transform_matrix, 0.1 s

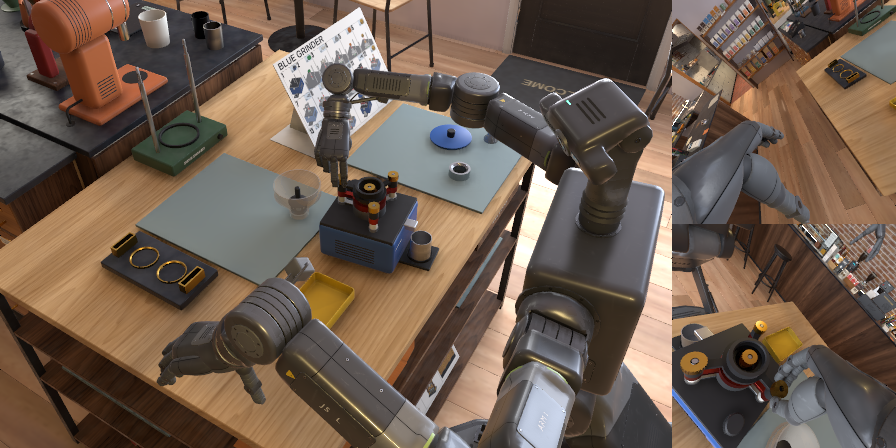R 564 -210 187, 0 -1 -100, -31 95 -1, 21, tips 17 28 125, 25 64 126, 7 64 125, -10 42 56, -22 41 51. L 399 488 408, 0 0 -100, -100 0 0, 96, tips 15 12 123, 21 -106 124, 4 -106 125, -13 -107 122, -28 -104 102. Base. Camera 27 858 1142, 34 -65 -68, -90 -44 -2
right matrix: -0.950 -0.312 0.003 0.564 -0.312 0.950 -0.011 -0.210 0.001 -0.011 -1.000 0.187; gripper: 0.021; thumb: 0.017 0.028 0.125; index: 0.025 0.064 0.126; middle: 0.007 0.064 0.125; ring: -0.010 0.042 0.056; little: -0.022 0.041 0.051
left matrix: -0.001 -1.000 0.001 0.399 -1.000 0.001 -0.001 0.488 0.001 -0.001 -1.000 0.408; gripper: 0.096; thumb: 0.015 0.012 0.123; index: 0.021 -0.106 0.124; middle: 0.004 -0.106 0.125; ring: -0.013 -0.107 0.122; little: -0.028 -0.104 0.102
base: 0.000 0.000 0.000

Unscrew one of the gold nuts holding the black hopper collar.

right matrix: -0.984 0.181 -0.001 0.562 0.181 0.984 -0.002 -0.210 0.001 -0.002 -1.000 0.187; gripper: 0.025; thumb: 0.016 0.026 0.124; index: 0.025 0.068 0.125; middle: 0.007 0.067 0.125; ring: -0.011 0.041 0.057; little: -0.021 0.041 0.052
left matrix: -0.001 -1.000 0.002 0.399 -1.000 0.001 0.001 0.487 -0.001 -0.002 -1.000 0.408
